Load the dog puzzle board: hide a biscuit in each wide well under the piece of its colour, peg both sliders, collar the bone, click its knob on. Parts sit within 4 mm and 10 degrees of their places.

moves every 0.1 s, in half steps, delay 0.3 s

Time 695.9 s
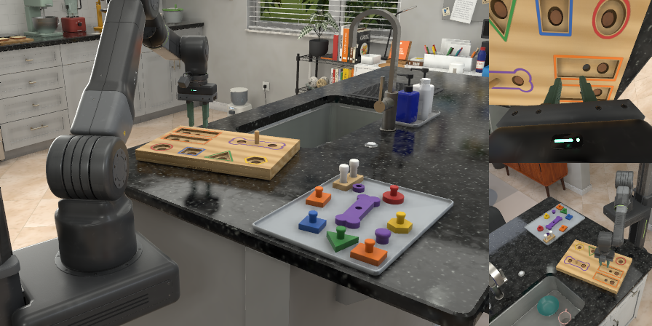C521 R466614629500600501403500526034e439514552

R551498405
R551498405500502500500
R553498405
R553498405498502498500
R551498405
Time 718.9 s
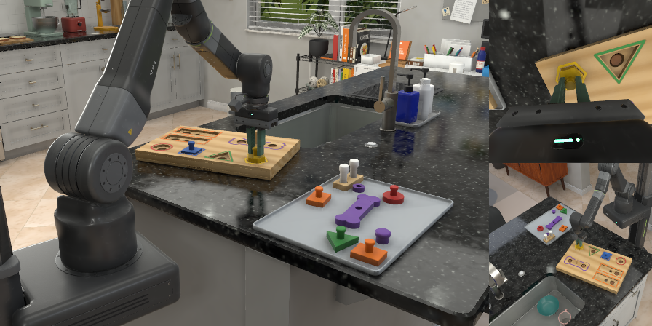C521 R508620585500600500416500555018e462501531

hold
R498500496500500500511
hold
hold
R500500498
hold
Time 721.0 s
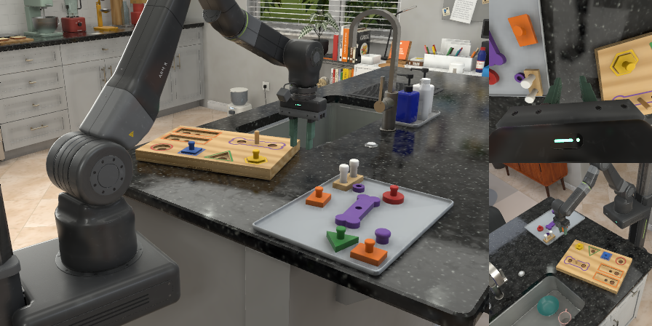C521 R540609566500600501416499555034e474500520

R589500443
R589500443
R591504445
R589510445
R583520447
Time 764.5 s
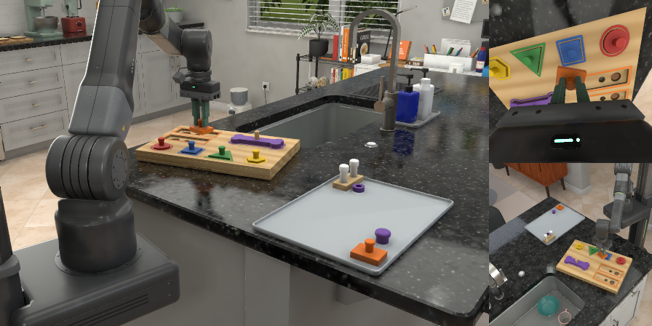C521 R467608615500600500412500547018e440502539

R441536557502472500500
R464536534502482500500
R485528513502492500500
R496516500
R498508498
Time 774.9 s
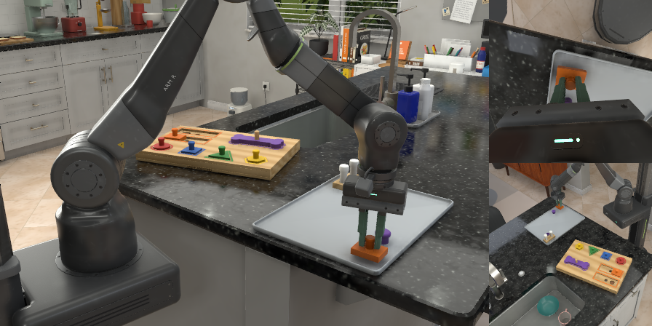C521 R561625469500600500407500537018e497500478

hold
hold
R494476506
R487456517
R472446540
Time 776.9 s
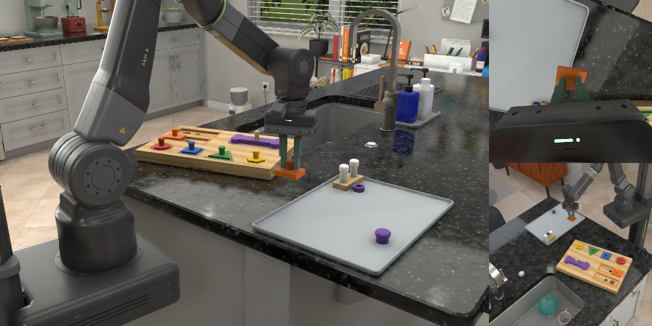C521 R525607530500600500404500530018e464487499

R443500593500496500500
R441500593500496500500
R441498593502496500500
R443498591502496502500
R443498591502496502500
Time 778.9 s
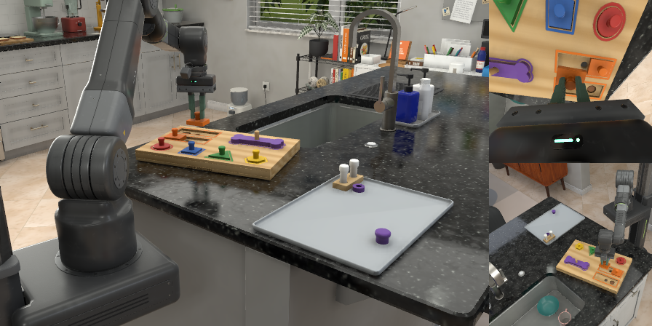C521 R463608636500600500401500515018e438515553

R482532529
R494526506
R500516498
R500508498
hold
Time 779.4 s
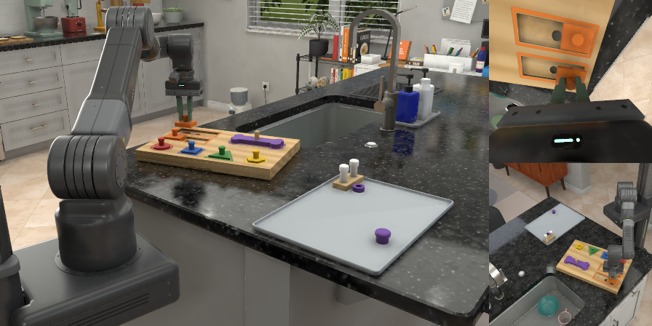C521 R452616654500600500401500512018e433534566

hold
hold
R500498496
hold
hold
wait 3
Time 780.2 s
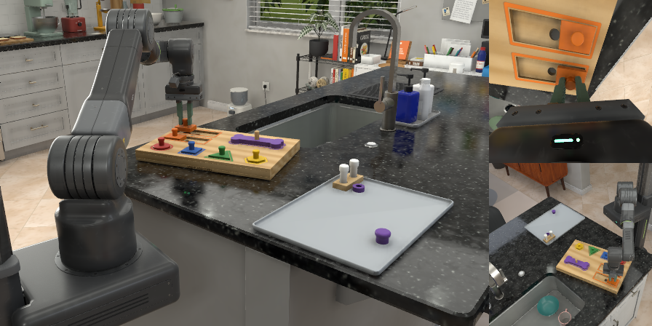C521 R452619654500600500401500513018e433535566

R500498496
R502498494
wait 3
R500500498
R502502496
R502506496500498500500
R500508498
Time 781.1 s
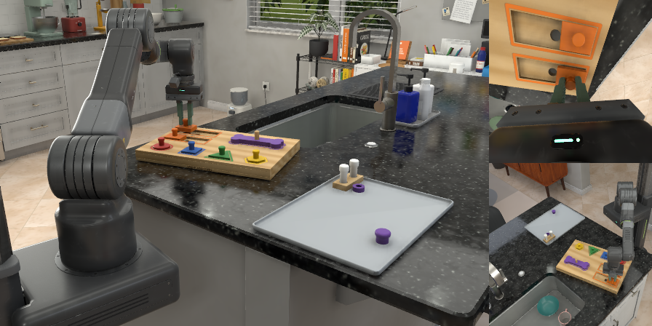C521 R452619654500600500401500513018e433534566

R500510498
R500506496
R500502496
hold
hold
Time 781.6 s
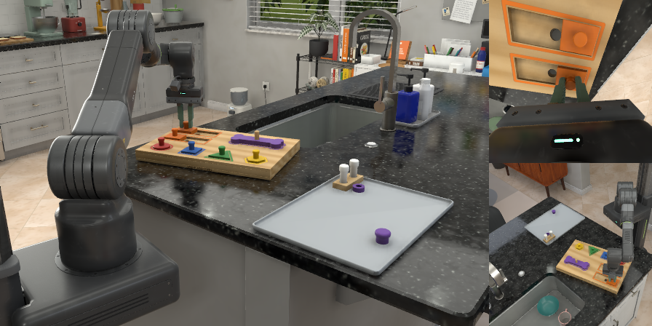C521 R453621654500600500401500512018e433535567

R500498496500500500511
hold
hold
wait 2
R498498498
R498486498
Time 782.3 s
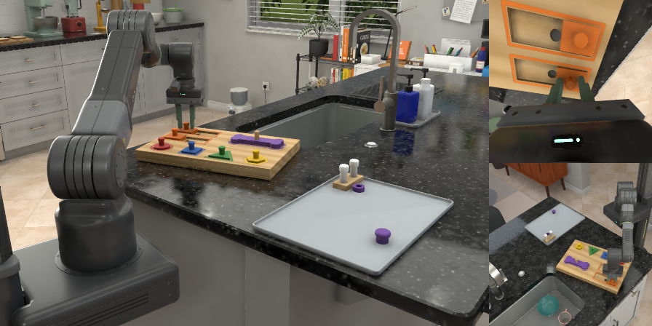C521 R453622653500600500401500512029e434535567

R500468498
R508452492
R519448481
R538456462500500500509
R561468445
R576476432
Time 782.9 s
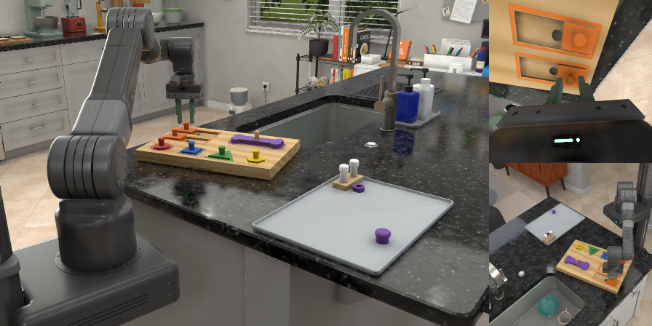C521 R453616653500600500401500512029e434533565

R580484427
R580492425
R580496427
R580496427
R582498425
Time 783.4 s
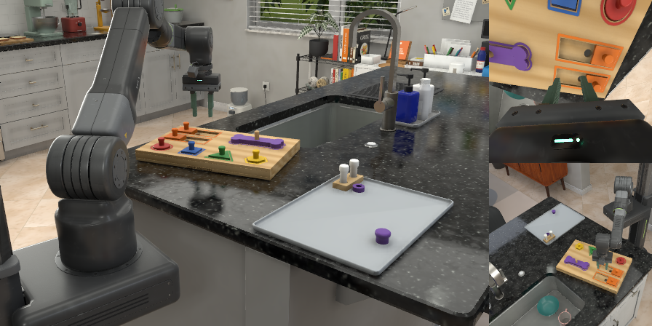C521 R470608638500600500401500512038e442519555

R582498425
R580498427
R580498427
R580498427
R580496427
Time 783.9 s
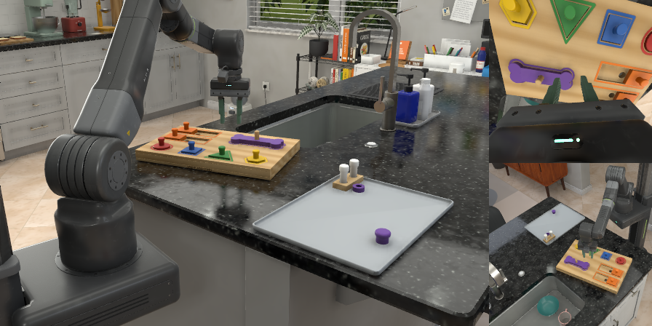C521 R492608618500600500401500512038e453509544

R580498425
R582498425
R582498427
R580498427
R580498427
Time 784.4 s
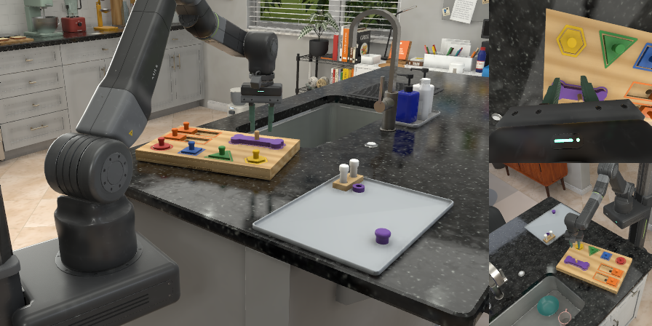C521 R514608599500600500401500512038e463505535

R580498427
R580500427
R580502427
R580504427
R578506430
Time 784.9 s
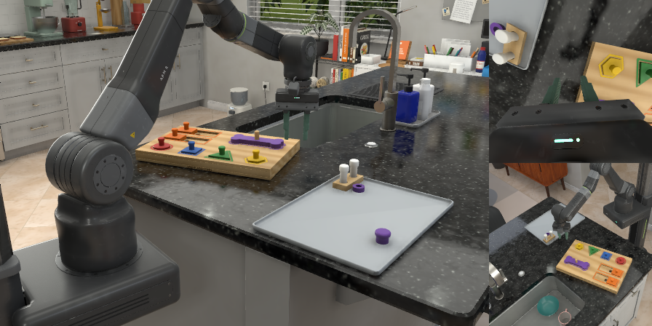C521 R537608579500600500401500512038e475504527

R571512436
R555520449
R534524468
R515518483
R504506494
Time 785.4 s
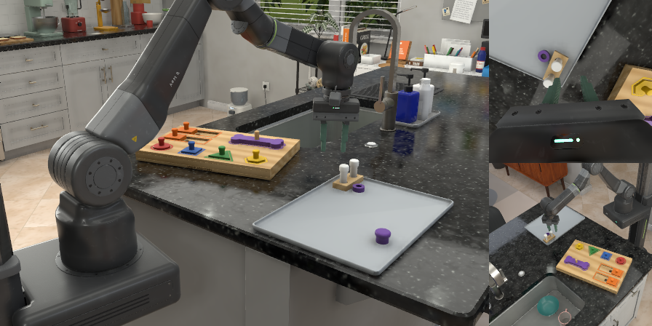C521 R559610560499600500401499512038e487508520

hold
hold
hold
hold
R496500500
R496500502
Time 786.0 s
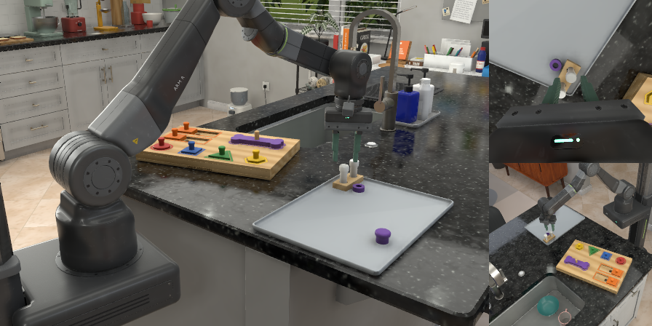C521 R564614555500600500401500512038e491510519

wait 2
R498498498
hold
R498502498
R498508496
R498516496
R500522498
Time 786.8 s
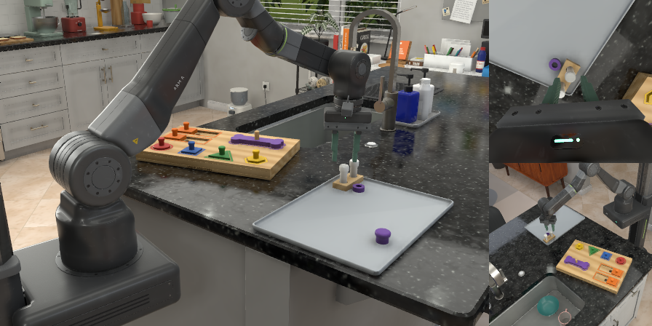C521 R563614556500600500401500512038e491510519

R500524500
R498520500
R498510498
R498504498
R498502498
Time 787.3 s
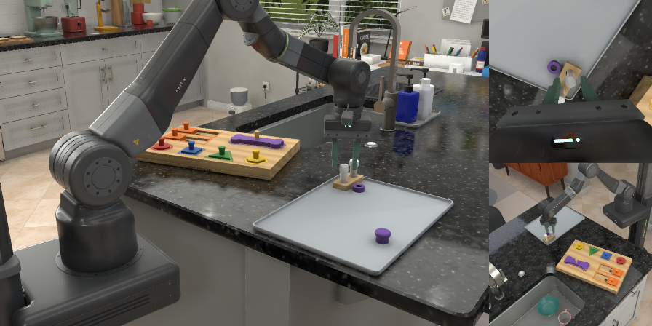C521 R564620555500600500401500512038e493512520

hold
hold
R500498500500500500462
hold
hold
hold
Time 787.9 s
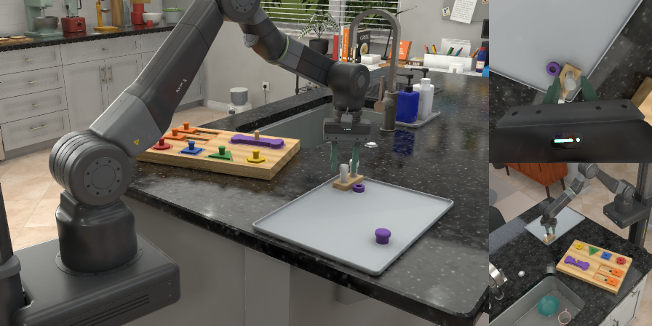C521 R563621555500600500401500512038e493513520

hold
hold
R498494498
R498486498
R498478498
R498468500
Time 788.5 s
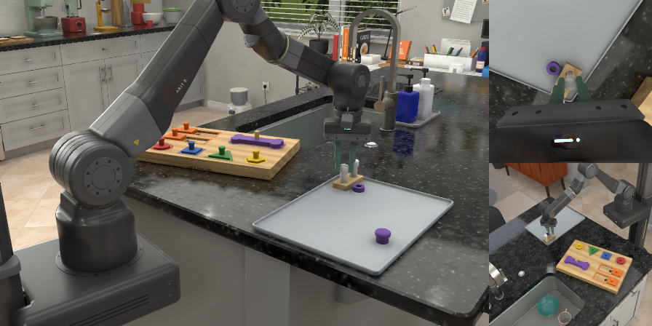C521 R564621555500600500401500512022e493513521

R498468500
R498474498
R498484498
hold
hold
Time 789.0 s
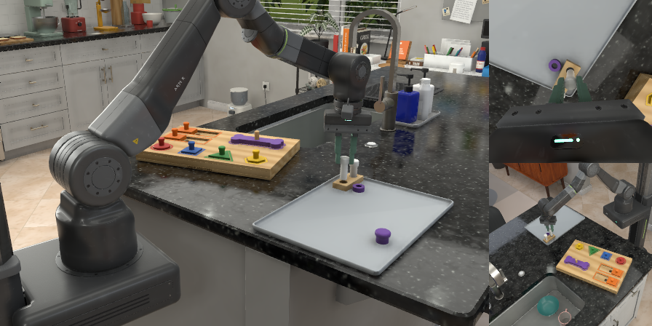C521 R563615555500600500401500512022e491510519

hold
R498478498
R498458500
R490454505
R477462513
R454470531500496500500
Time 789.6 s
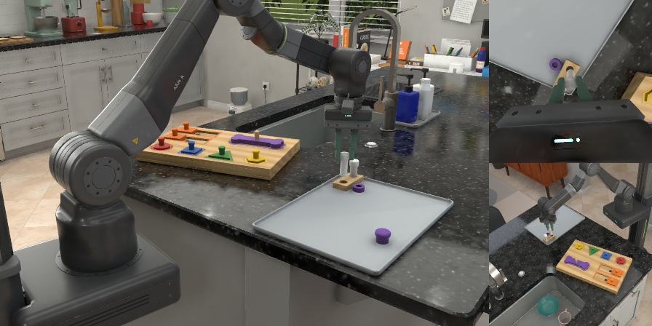C521 R563611555500600500401500512022e490509518

R432478546500494500500
R419484555500492500500
R411490559500492500500
R409494561500492500500
R411498561502492502500
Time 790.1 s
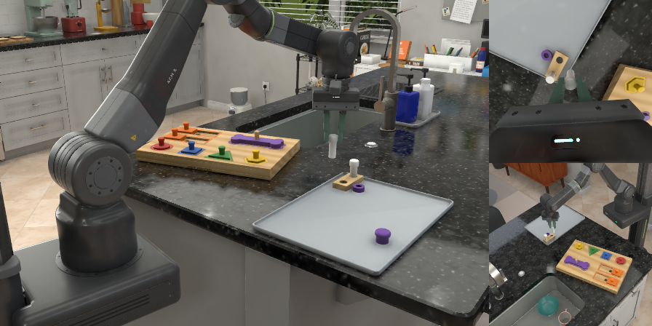C521 R554602562500600500400500509022e482504519

R411498561502492502500
R411498559500492500500
R411498559500492500500
R411498559500492500500
R411500559500492502500
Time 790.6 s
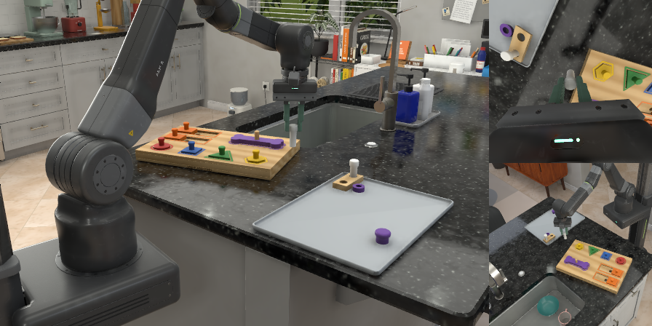C521 R530601579500600500400500502022e469499524

R411500561502492502500
R411498561502492500500
R411498559500492500500
R411498559500492500500
R413498559500492502500
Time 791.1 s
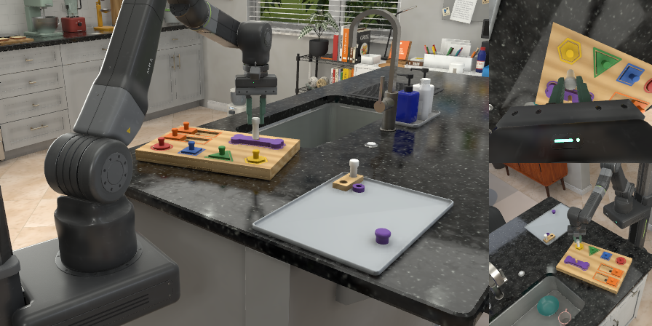C521 R506601597500600500400500494022e457499530

R413498559502492502500
R413500559502492500500
R411500559500492500500
R413502559500492500500
R417510555502492502500
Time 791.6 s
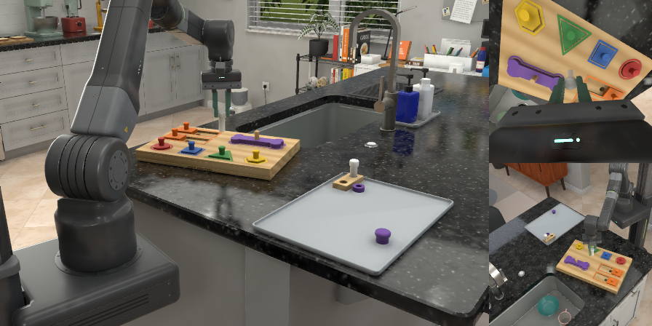C521 R481601614500600500401500486022e446502538

R427514548502494502500
R448522533500496500500
R471528518500498500500
R488526507
R498522498
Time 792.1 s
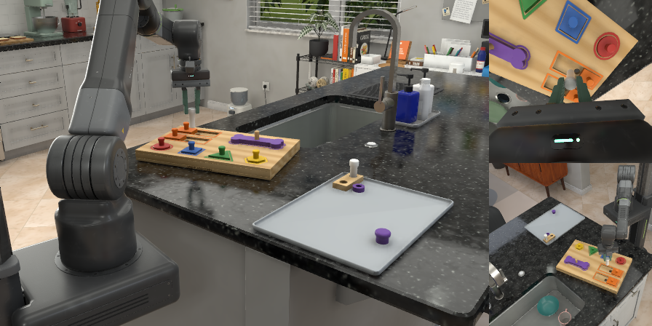C521 R458603630500600500402500479022e436509547

R500514496
R500508496
hold
hold
R500498498
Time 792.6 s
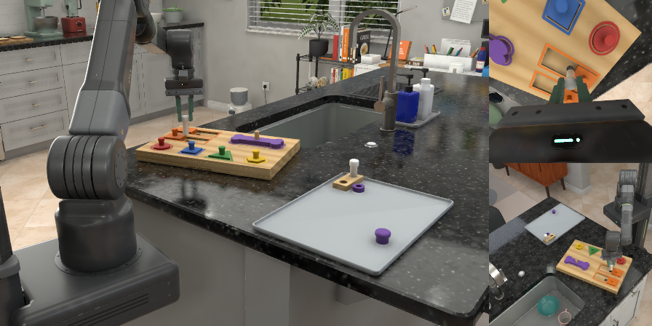C521 R455610633500600500402500478022e434513551

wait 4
R502496496
hold
hold
R500498496
hold
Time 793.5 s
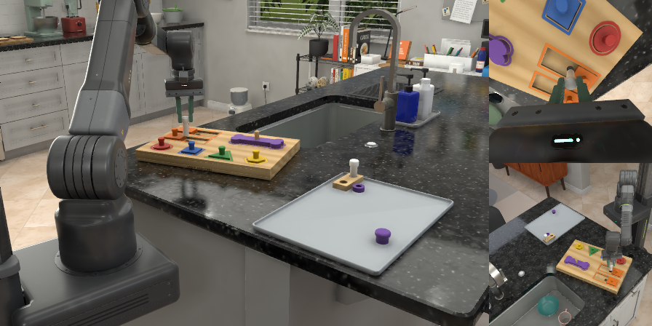C521 R455611633500600500402500478022e434513551

R500500496
hold
R500504496
R500508496
R500512498
R500516498
R500518498
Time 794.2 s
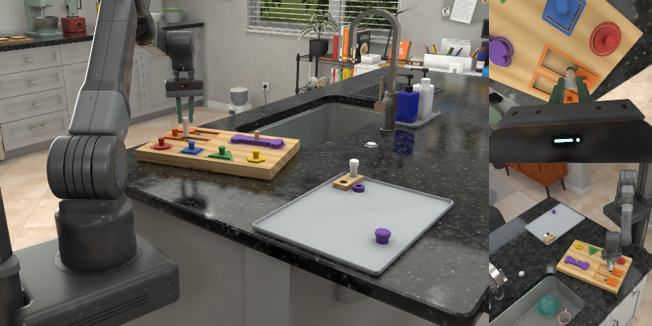C521 R455611633500600500402500478022e434513551

R500518496
R500516496
R500516498
R500514498
hold
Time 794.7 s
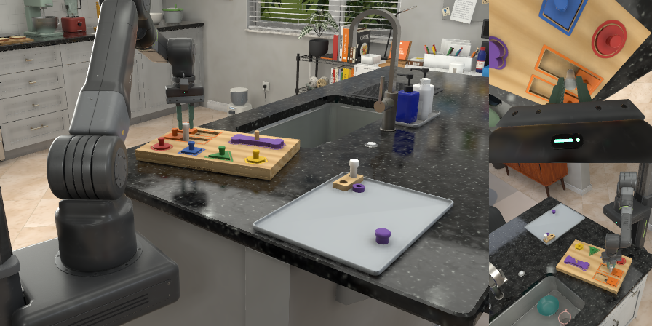C521 R455616633500600500402500478022e435515553

hold
R500498496500500500511
hold
hold
hold
R500496498
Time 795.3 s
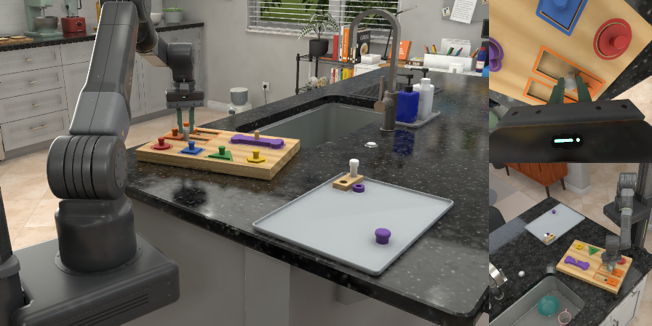C521 R455619633500600500402500478022e435516554

R500478498
R502462496
R515454487
R535458478502500500505
R560468463
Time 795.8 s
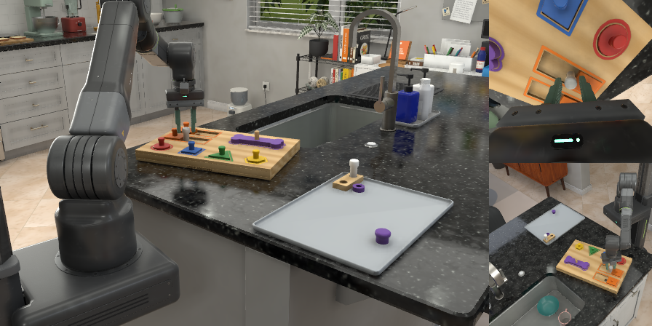C521 R455618633500600500402500478033e435516553

R579476452
R591486445
R593492445
R591494445
R591496445
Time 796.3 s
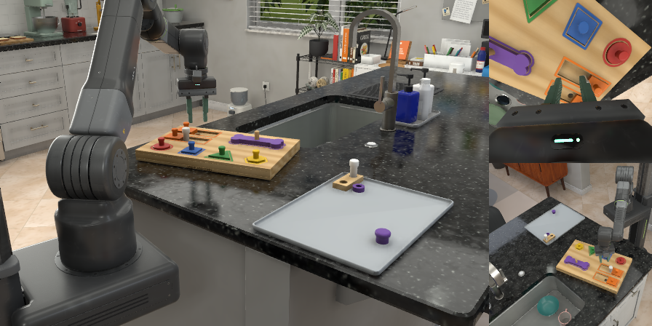C521 R467608625500600500402500478038e441509546

R591498443
R593498443
R593498445
R591498445
R591498445
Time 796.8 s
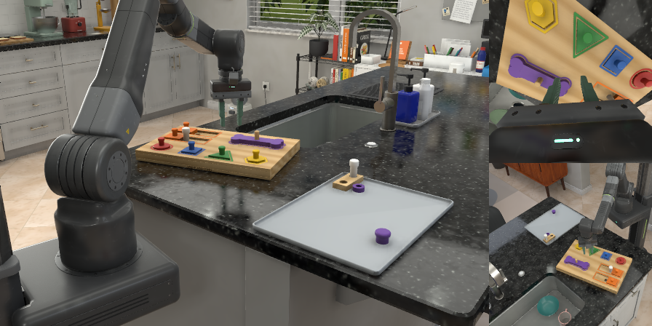C521 R493607611499600500402499478038e453505539

R593498445
R593500445
R591498445
R591498445
R591498443
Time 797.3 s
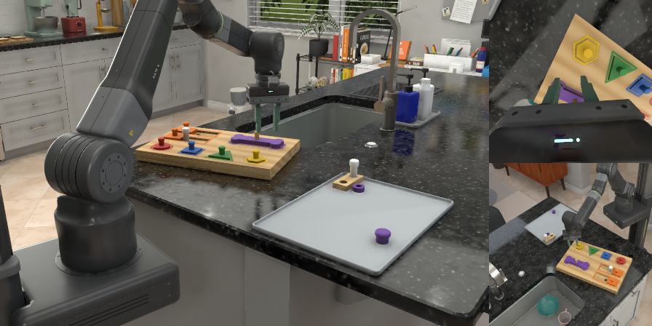C521 R519607596499600500402499478038e466505533

R593500445
R593500445
R591502445
R589506445
R583512449
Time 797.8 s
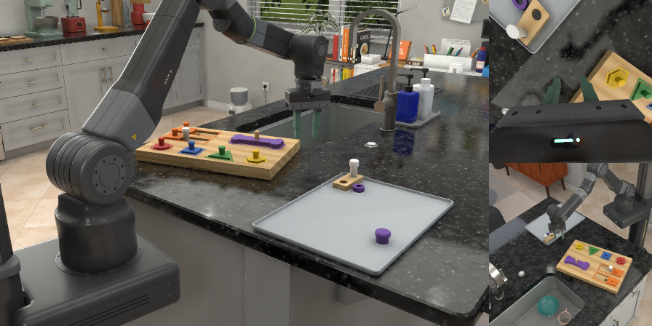C521 R544607581499600501402499478038e479508528

R572518456
R548524469
R525524483
R510514493
hold
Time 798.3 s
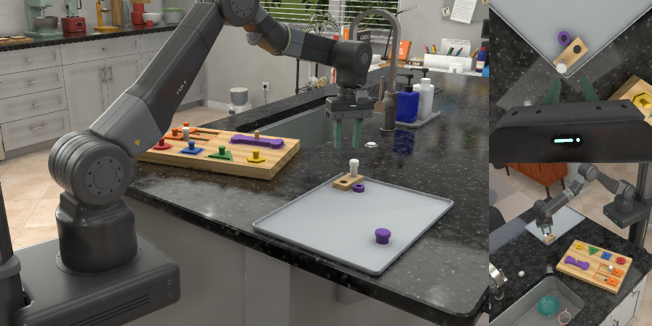C521 R568610567499600501402499478038e494516524

hold
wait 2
R496500500
hold
hold
R498498500
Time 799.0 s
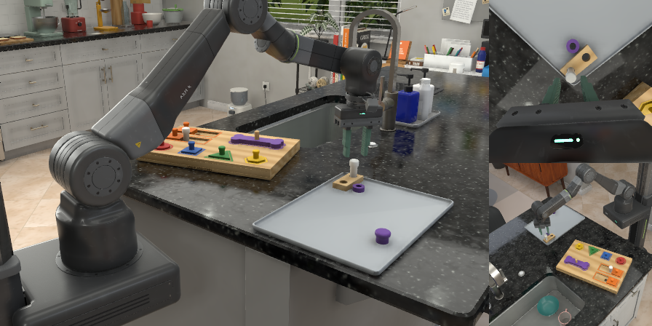C521 R572614565500600500402500478038e496519524

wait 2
R498502498
R498508498
R498516498
R498522500
R498522500
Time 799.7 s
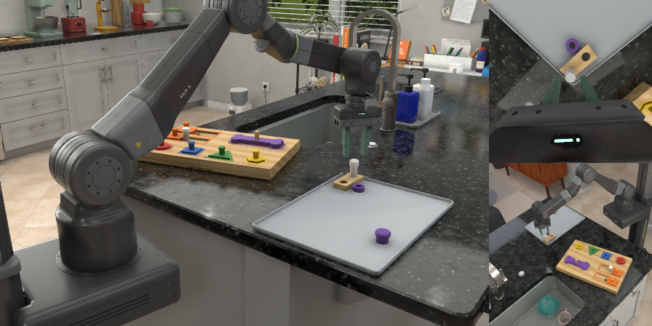C521 R572614565500600500402500478038e496519524

R500518500
R500510498
R498506498
hold
hold
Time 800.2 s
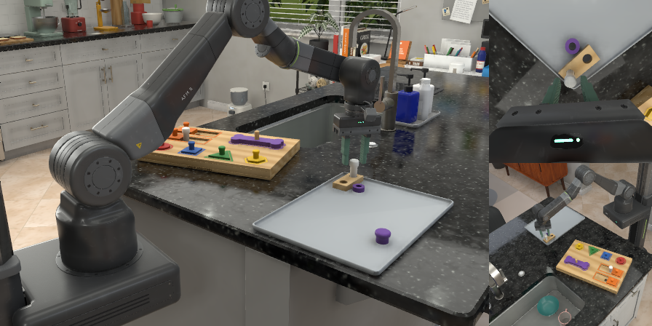C521 R572620565500600500402500478038e498521526

R498498498500500500462
hold
hold
hold
hold
hold
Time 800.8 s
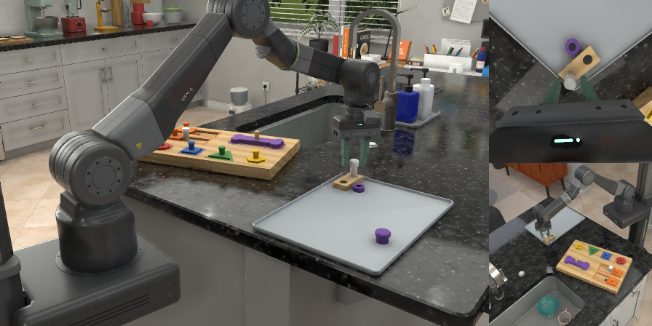C521 R571621565500600500402500478033e498521526

hold
R500492500
R500482500
R498472498
R498466498
R498468498
R498478498
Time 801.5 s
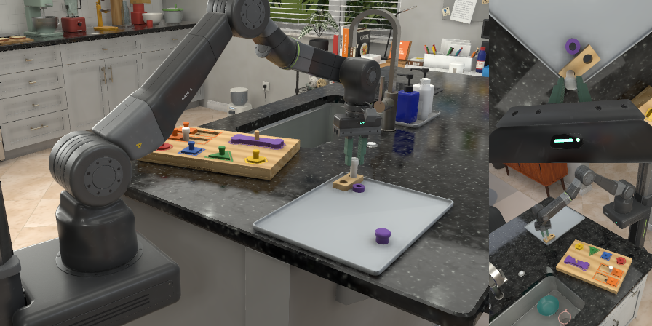C521 R572619565500600500402500478022e498521525

R498490500
hold
R498498498
hold
hold
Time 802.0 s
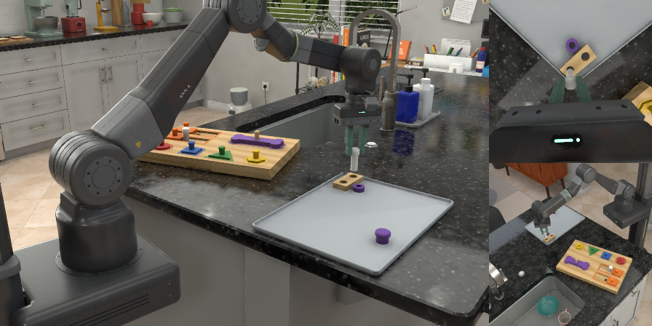C521 R572613565500600500402500478022e496518524

hold
R494480502
R488458507
R467446522
R446446539
R429458552
R421472558
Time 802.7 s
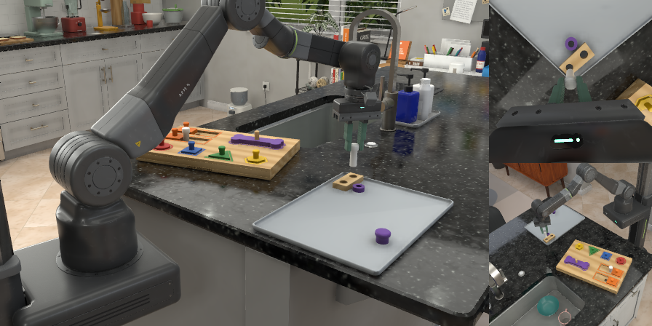C521 R570609566500600500402500478022e494516524

R417482561
R415490561
R415496563
R415500563
R415498563
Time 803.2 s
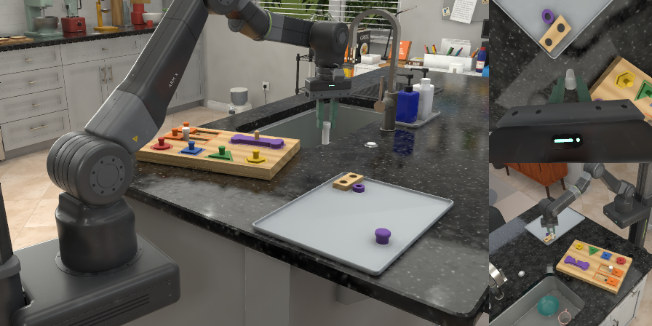C521 R552599580500600500402500478022e482509527

R415498561
R415498561
R417498561
R417498561
R415498561
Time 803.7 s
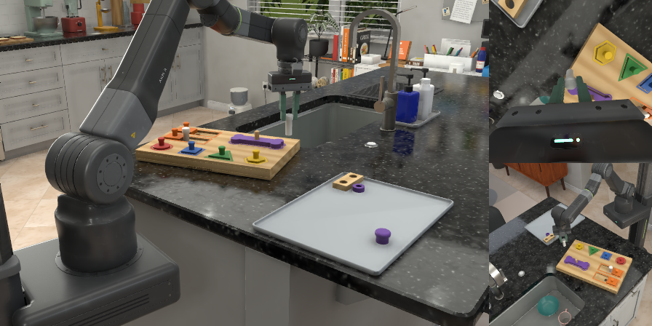C521 R529599598500600500402500478022e470507534

R415498561
R417498561
R417498561
R417498561
R417498561
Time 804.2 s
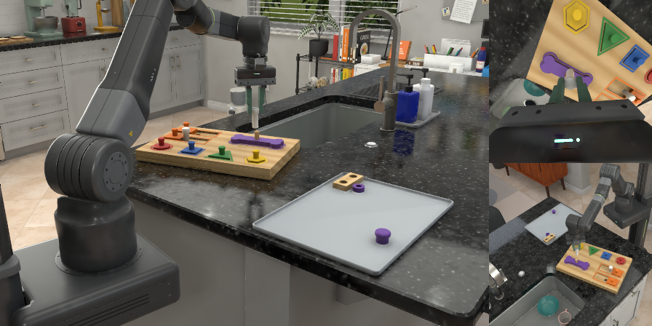C521 R506599616500600500402500478022e459509542

R415500561
R415502559
R417506559
R421514558
R427524554
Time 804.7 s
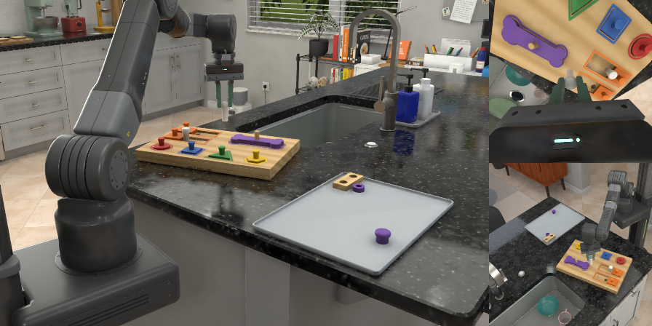C521 R483599634500600500402500478022e448515551

R448534537
R469538520
R486532507
R498524498
R502514496
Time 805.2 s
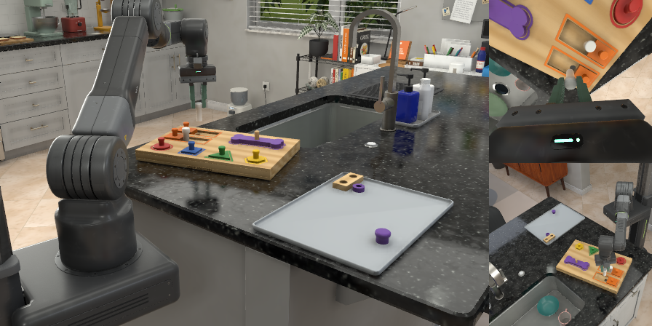C521 R463605649500600500402500478022e439527561

R500506496
hold
hold
hold
hold
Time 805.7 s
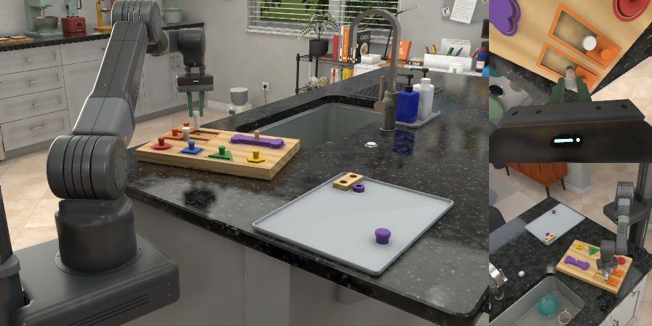C521 R461611650500600500402500478022e438529563

hold
R502498496
hold
R502496496
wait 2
R500500496
R500502496
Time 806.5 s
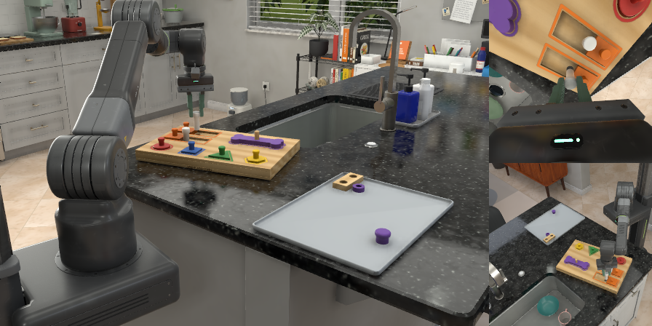C521 R461611650500600500402500478022e438529563

R500506496
R500510496
R500518498
R500524498
R500526496
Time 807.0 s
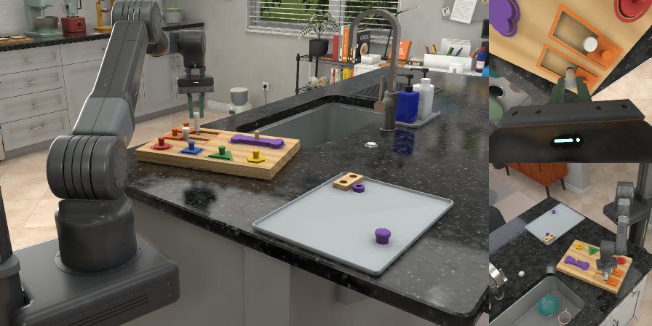C521 R461612650500600500402500478022e438529563

R500522496
R500512496
R500502498
hold
hold
